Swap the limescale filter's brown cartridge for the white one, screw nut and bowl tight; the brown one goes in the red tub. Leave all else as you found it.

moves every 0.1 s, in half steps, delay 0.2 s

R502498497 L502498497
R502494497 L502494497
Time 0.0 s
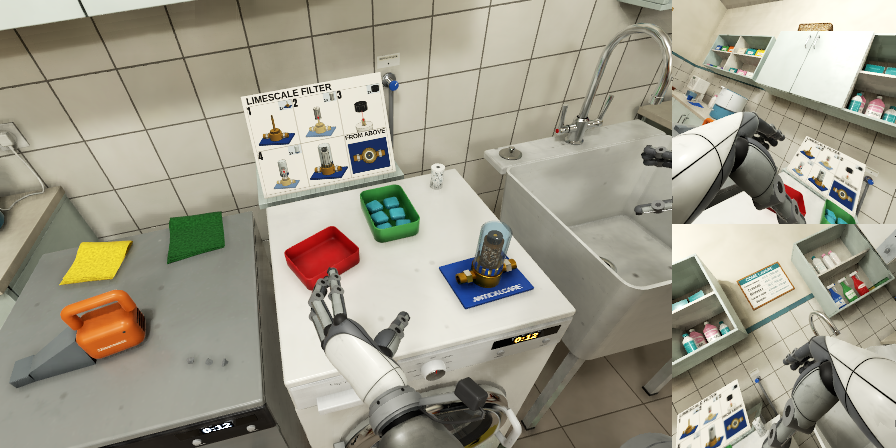C541 R633603383419520555546464581104t509490633i525612635m507613635r489613631e738645343 L503604329519528594586541470104t509510633i525388635m506387635r489387631e514662213

R501482498e500484500 L501482498e499484502
R501466498e500468500 L501466498e499468502
R502452497e500456500 L504452498e499456502
R502446497e499450502 L504444498e495448501
R502442497e498448503 L502442497e492444502
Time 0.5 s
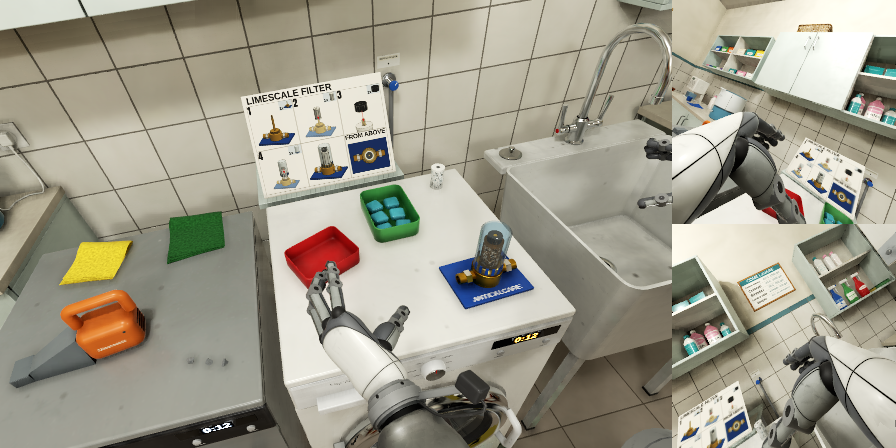C541 R633597383419521555546464581104t509490633i525612635m507613635r489613631e738639343 L503598329519529594586541470104t509510633i525388635m506387635r489387631e513656213

R503450499e499454502 L501450498e495452501
R503456499e500460500 L501456498e499460502
R502458497e500458500 L501456498e502460501
R502456497e500456500 L502454497e503456499
R502454497e500456500 L502454497e501456498
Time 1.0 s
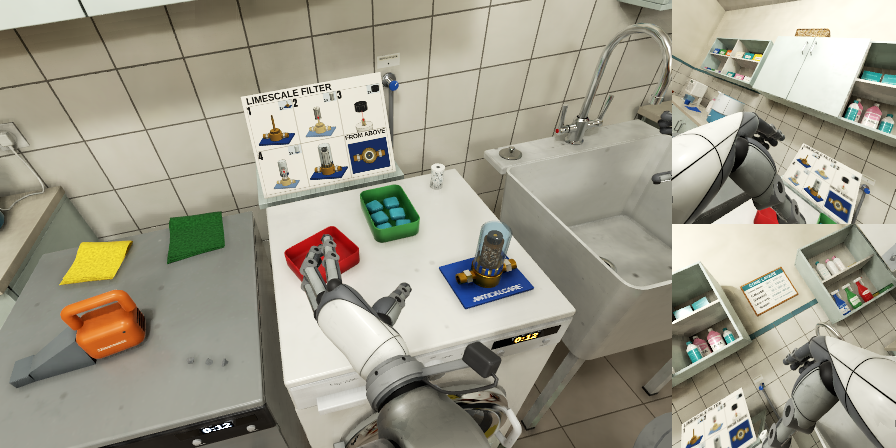C541 R633584383419521555546464581104t509490633i525612635m507613635r489613631e738627343 L503585329519529594586541470104t509510633i525388635m506387635r489387631e512644214

R502458497e501458498 L502458497e503460499
R502468497e502466497 L502468497e509468501
R503482499e502482497 L504482498e507484500
Re501496498
hold
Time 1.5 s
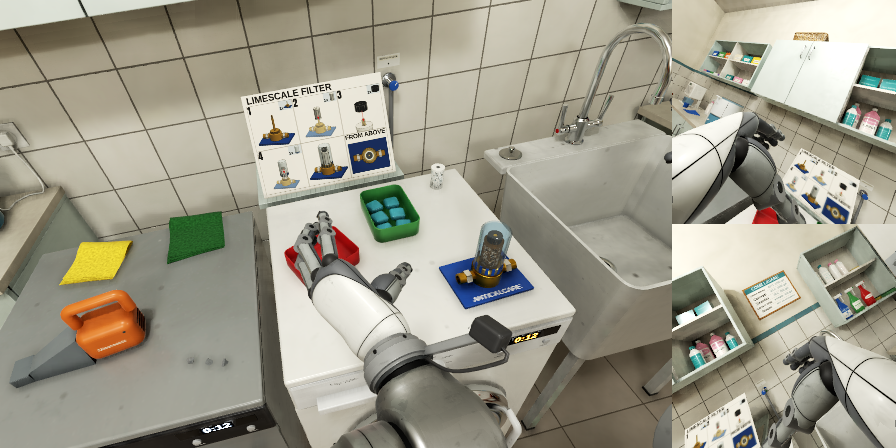C541 R634576383419521555546464581104t509490633i525612635m507613635r489613631e738618343 L503576329519529594586541470104t509510633i525388635m506387635r489387631e514635213

L501496498
hold
hold
B499506504
R502498497 B496517512
B493531521
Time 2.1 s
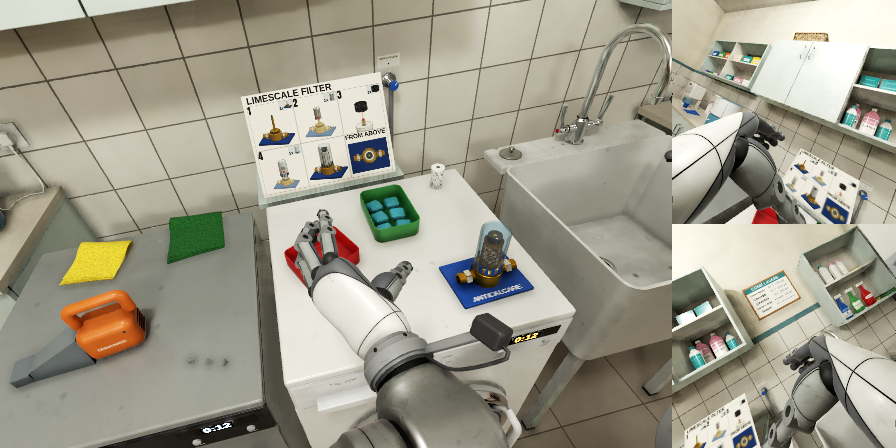C541 R633576383419521555546464581104t509490633i525612635m507613635r489613631e737618343 L503576329519529594586541470104t509510633i525388635m506387635r489387631e513635213

B489544529
B487553535
B485558539
B485558540
B486554537
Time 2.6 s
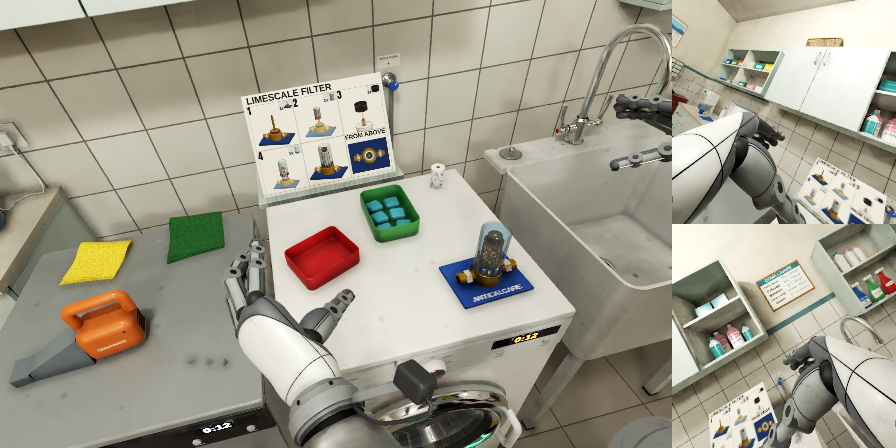C541 R600576379414521547538464585104t509490633i525612635m507613635r489613631e703618350 L474577314510529595589541479104t509510633i525388635m506387635r489387631e494635197

B489547532
B492537525
B495523516
hold
hold
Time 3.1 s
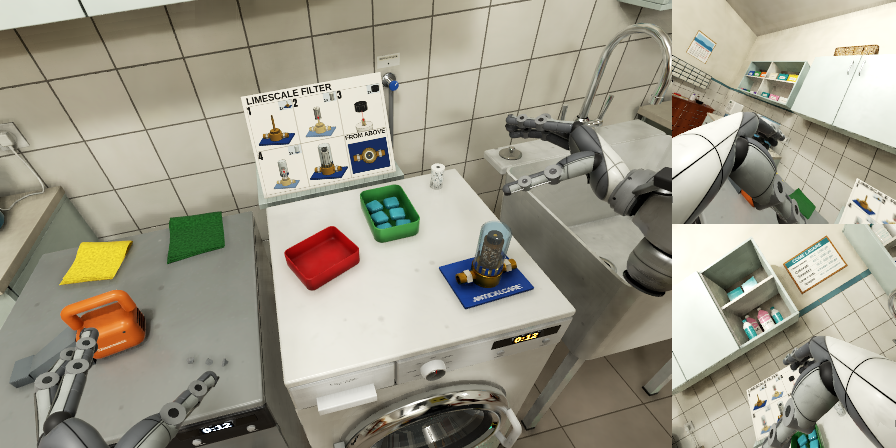C541 R559576371409521537528464589104t509490633i525612635m507613635r489613631e670618354 L443577291499528596591541489104t509510633i525388635m506387635r489387631e478635180

hold
hold
hold
hold
hold
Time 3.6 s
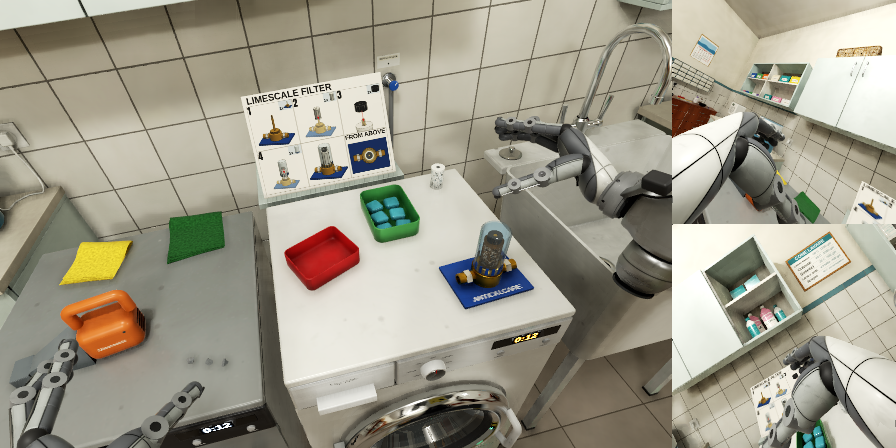C541 R559576371409521536528464589104t509490633i525612635m507613635r489613631e669618354 L442576291498529596591541489104t509510633i525388635m506387635r489387631e478635179

hold
R504498498
R495498497503498499500
R482498494505494496500
R469498493510488492500e496480507
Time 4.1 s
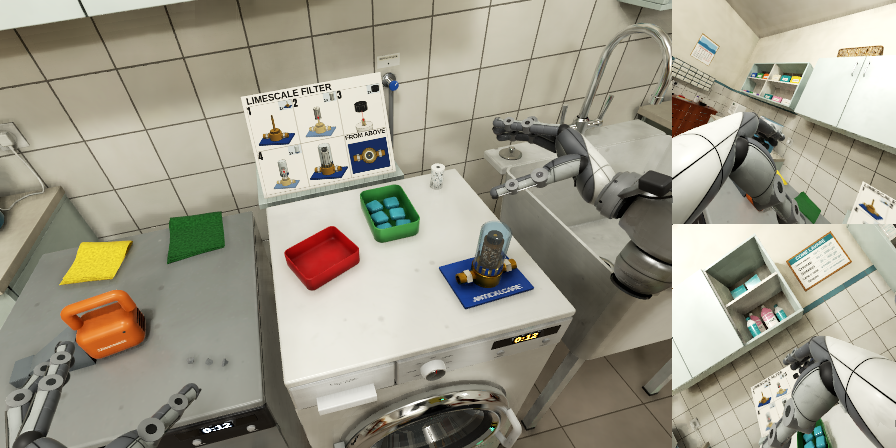C541 R559576371409521536527464589104t509490633i525612635m507613635r489613631e669618354 L442576290498529596591541489104t509510633i525388635m506387635r489387631e478635179

R455500490515482486500e497470510
R444502488520478482500e496464511
R434506482524472479500e495458513
R426512480529468475500e494448515
R423520478532462470500e492444514
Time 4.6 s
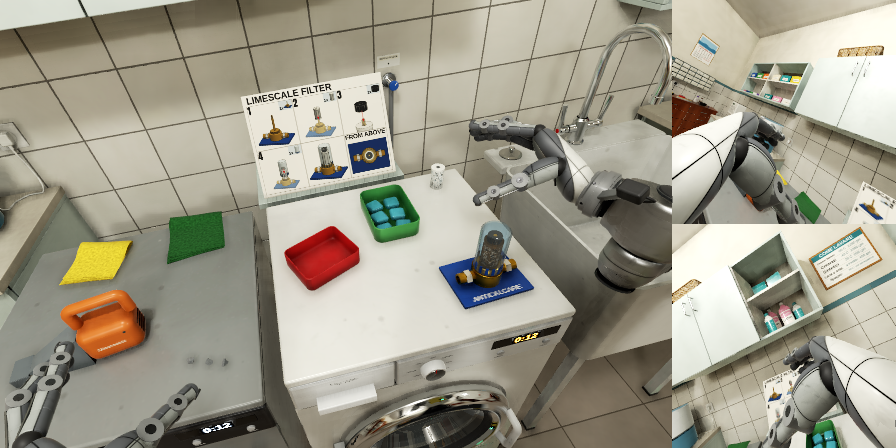C541 R547576368407527526510450586104t509490633i525612635m507613635r489613631e667610357 L442576290498529596591541489104t509510633i525388635m506387635r489387631e478635179

R424528476535458468500e490434513
R430538477536456466500e488428512
R439546481538454462500e489420510
R454554484541452459500e488418509
R470558492539450458500e491414504
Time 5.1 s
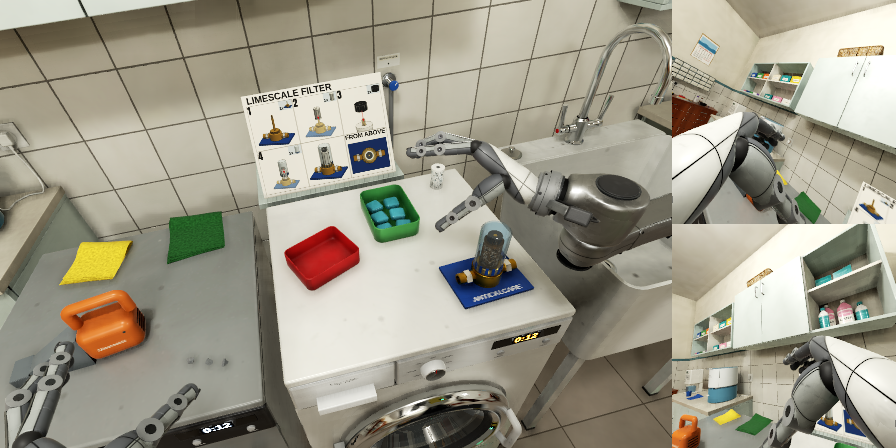C541 R527585362413548506466431564104t509490633i525612635m506613635r489613631e664593360 L442576290498529596591541489104t509510633i525388635m506387635r489387631e478635179

R491556499537450457500
R511556509535450456500
R528548519535452456500
R546538527533454457500
R564526533528456456500
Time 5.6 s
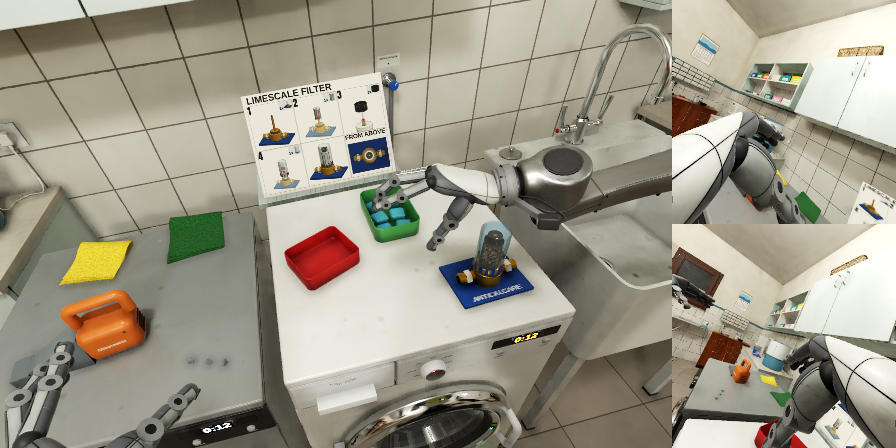C541 R523602362437577494423438515104t509490633i525612635m506613635r489613631e661571360 L442576290498529596591541489104t509510633i525388635m506387635r489387631e478635179

R575512538523458458500
R585498541519462460500
R589486538515466463500e486424476
R589476534513468466500e487428474
R585466529509472468500e487436474
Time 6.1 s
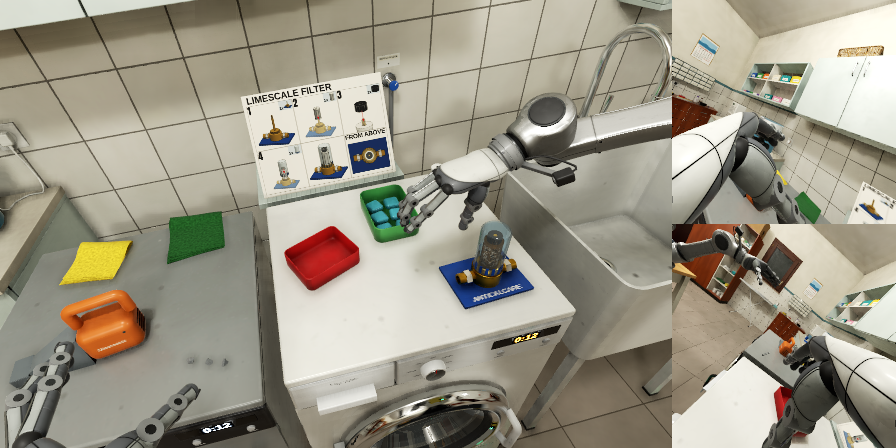C541 R542607371470595496409470472104t509490633i525612635m506613635r489613631e659551354 L442576290498529596591541489104t509510633i525388635m506387635r489387631e478635179

R580462526507478472500e488448477
R571462521505482475500e489456479
R561464515502486480500e490464482
R548470510502488485500e491472488
R532478505502492489500e492482490
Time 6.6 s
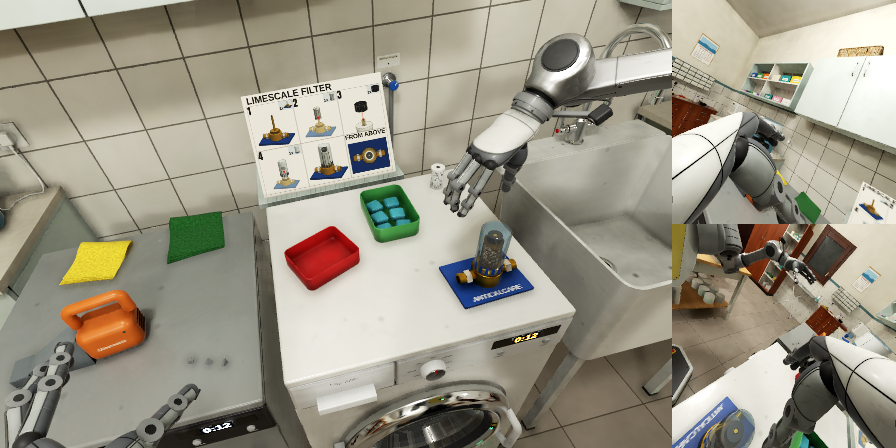C541 R562599378494600499413494451104t509490633i525612635m506613635r489613631e658538349 L442576290498528596591541489104t509510633i525388635m506387635r489387631e478635179

R518488501501496494500
R507494500
hold
hold
hold
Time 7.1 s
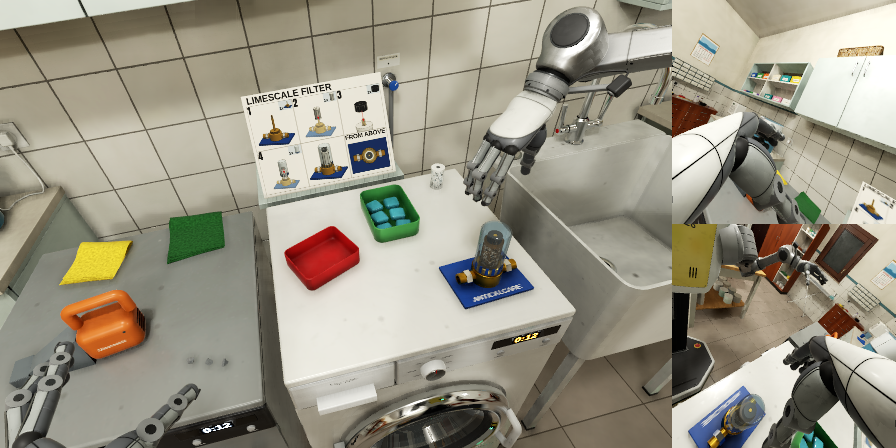C541 R568595380500600500415500447104t509490633i525612635m506613635r489613631e657536347 L442576290498529596591541489104t509510633i525388635m506387635r489387631e477635179

hold
hold
R505498496
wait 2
R502498497
hold
R502504497t500502501i500498501m500498500r500498500
R502524497t501506501i500494501m500494500r500494500
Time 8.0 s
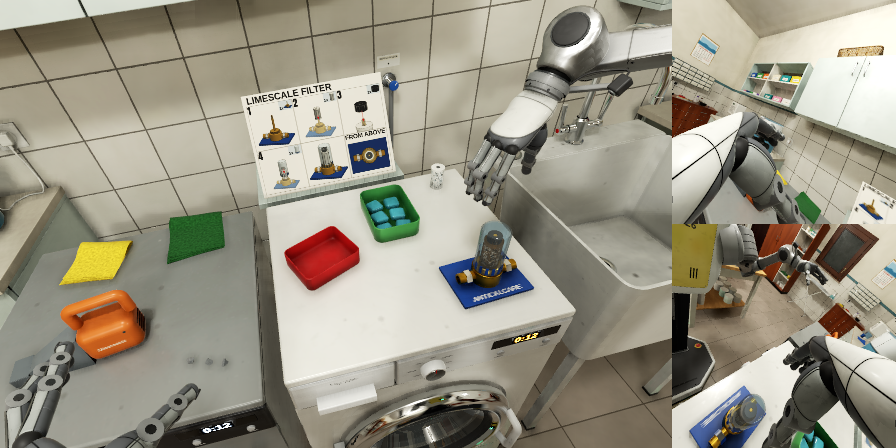C541 R568595379500600500415500447104t509490633i525612635m506613635r489613631e658536347 L442576290498529596591541489104t509510633i525388635m506387635r489387631e477635179

R504544498t501509500i500491500m500491500r500491500
R503562499t502510500i500492499m500489500r500489500
R503566499t502509500m500490500r500490500
R502556497500500500500t501504500i500499499m500495500r500495500
R502538497t501503500i500497500m500496500r500497500
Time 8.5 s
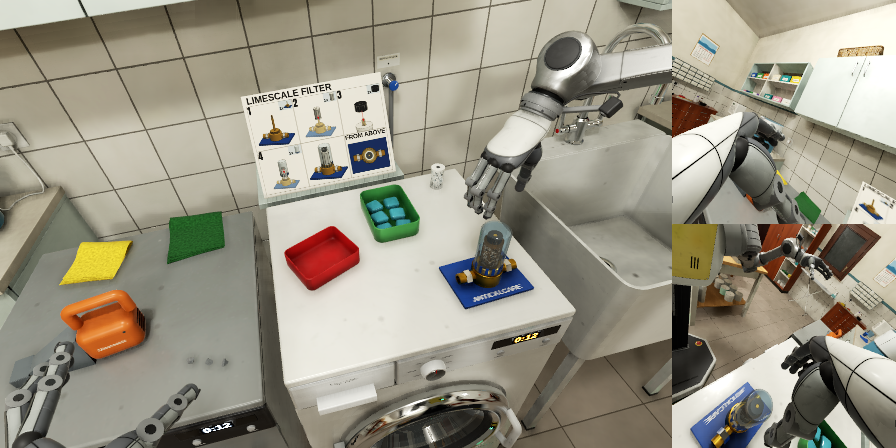C541 R568607379500600500415500447082t511502634i525601635m506600635r489600631e658541350 L442576290498529596591541489104t509510633i525388635m506387635r489387631e477635179

R502518497t500507501i500494501
Rt500501500i500499500m500499500 L502498497
Ri500499500
hold
hold
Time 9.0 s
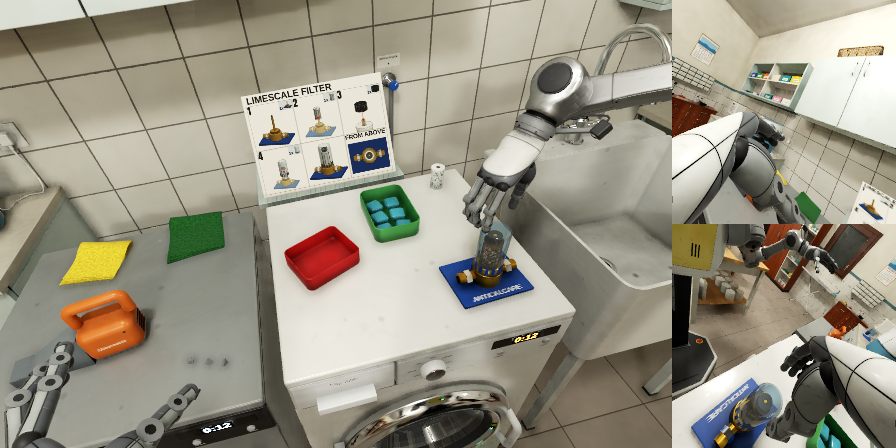C541 R568613379500600500415500447074t511507634i525597636m506597635r489598631e658544351 L442576290498529596591541489104t509510633i525388635m506387635r489387631e478635179

R504518493t500502500i500498500m500497500r500498500
R504540489t500501500i500499500m500499500r500496500
R503558490t500508500i500496500m500498500
R502560497t500501500i500499500m500499500r500499500
R502554497t501503500i500496500m500495500r500497500
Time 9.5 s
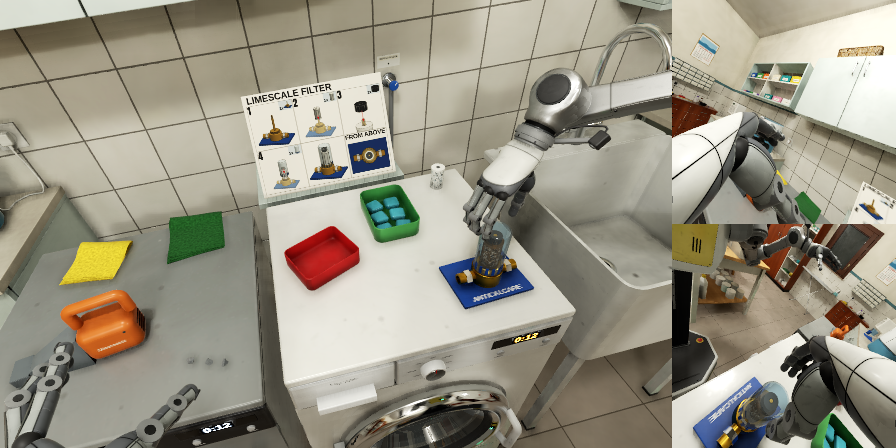C541 R569620378500600500415500447072t511507634i525596635m506595635r489594631e659547353 L442576290498529596591541489104t509510633i525388635m506387635r489387631e477635179

R502540497t501504500i500495500m500495500r500495500
R502522497t501504500m500495500
Rt501504500i500495500m500495500r500495500 L502498497
Rt500504500i500498500m500499500r500495500
Rt501512499i500494500m500498500
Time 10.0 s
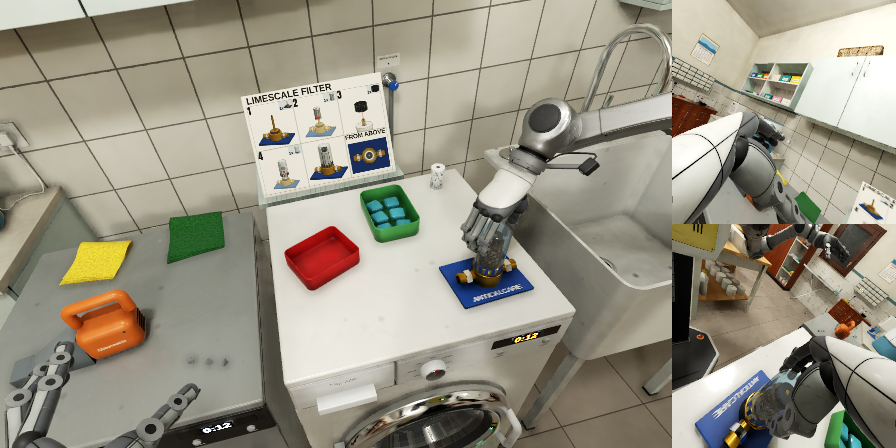C541 R569629378500600500415500447061t512512634i525589635m506589635r489589631e659552355 L442576290498529596591541489104t509510633i525388635m506387635r489387631e478635179

Rt501520497i500491499m500496499
R501498498t502526496i499488499m500494499
Rt501525496i499491499m500495499
Rt502528495i499486498m500491499r500497500
Rt502528494i499485497r500494500
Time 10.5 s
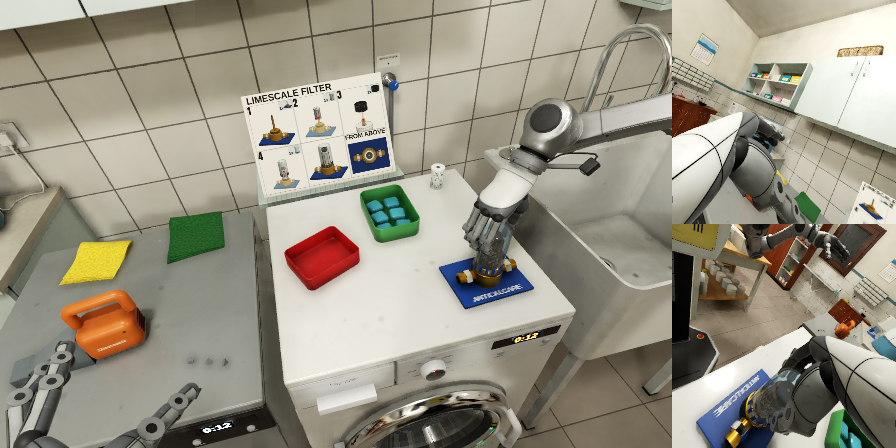C541 R569629378500600500415500447051t513517634i524583635m506585635r489585631e659552355 L442576291498529596591541489104t509510633i525388635m506387635r489387631e478635179

Rt502528494
Rt502529493
Rt502529494i499487498
R499498497500492500500t502529494
R499498497500454500500t502529494e461518512
R501498498500414500500t502529493
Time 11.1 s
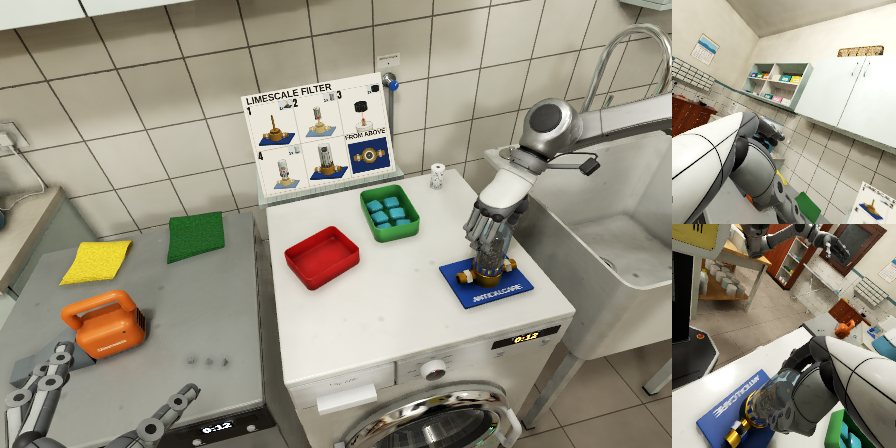C541 R569629378500600500415500447050t513517634i525582635m506584635r489579631e659552355 L442576290498529596591541489104t509510633i525388635m506387635r489387631e478635179

R501498498500392500500t502529493
R501498498500386500500t502529493
R501498498499386497500t502528494
R501498498499386497500t502528494e382514491
R501498498501386498500t502528494m500491498
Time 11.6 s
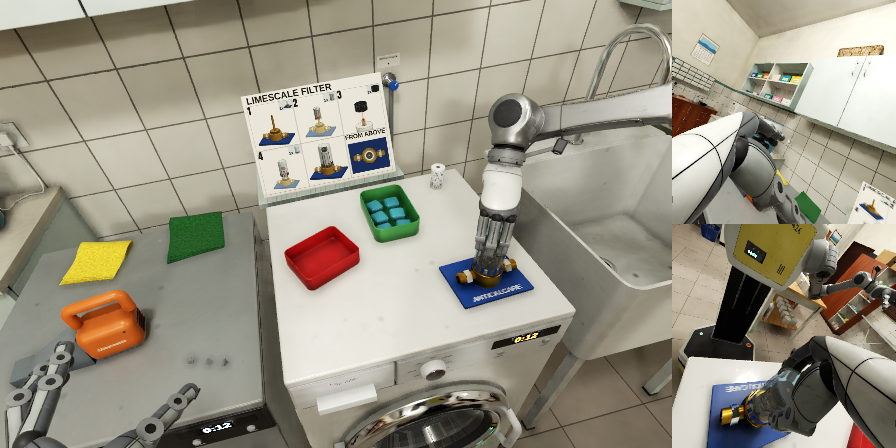C541 R570629379499600500479500402050t513518634i525582635m506585635r489579631e637561358 L442577291498529596591541489104t509510633i525388635m506387635r489387631e478635179

R501498498501386498500t502528494
R500498500502386497500t502528494
R498498499502386497500t502528494
R499498497501386498500t502528494
R500498500503388499500t502528494e479446473
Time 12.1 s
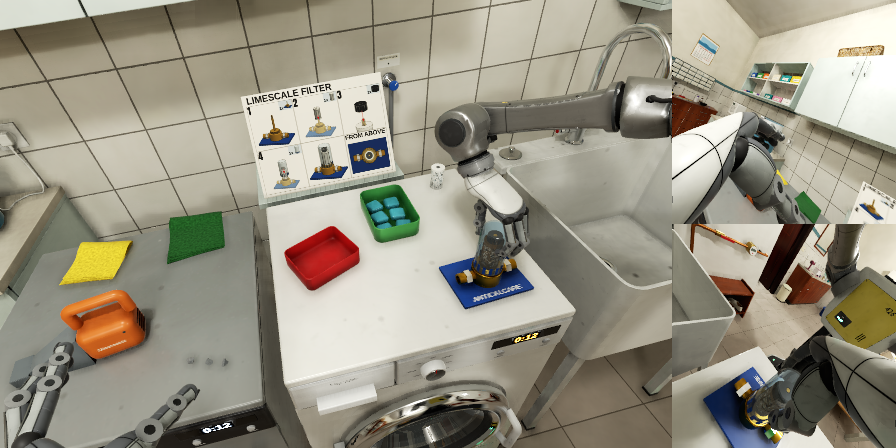C541 R569629380499600500571500430050t513518634i525582635m506585635r489579631e617557353 L442577290498529596591541489104t509510633i525388635m506387635r489387631e478635179

R500498500503388499500t502528494
R500498500501386498500t502528494
R500498500501388498500t502528494
R498498499502388501500t502528494e537444485
R501498498502388501500t502528494
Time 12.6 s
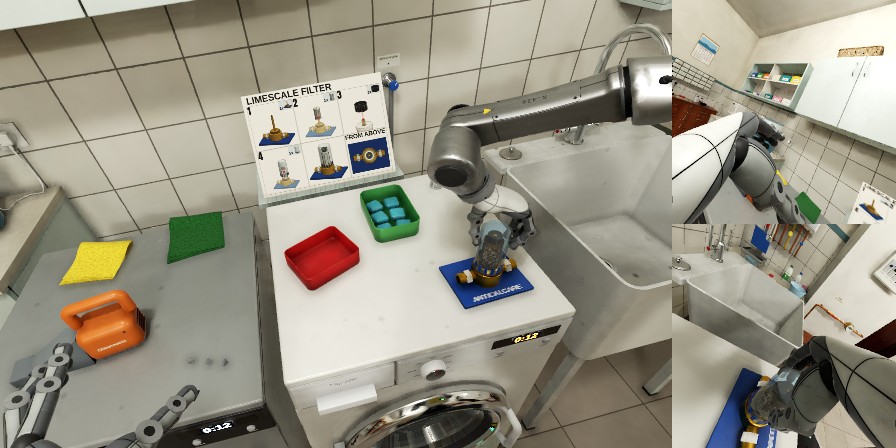C541 R569629380500600500599500514050t513518634i525582635m506585635r489579631e616546349 L442577290498528596591541489104t509510633i525388635m506387635r489387631e478635179

R501498498500390500500t502528494
R499498497500390500500t502528494
R499498497499390502500t502528494
R501498498499390502500t502528494e599494505
R501498498499398502500t501521496i499489498m500493498
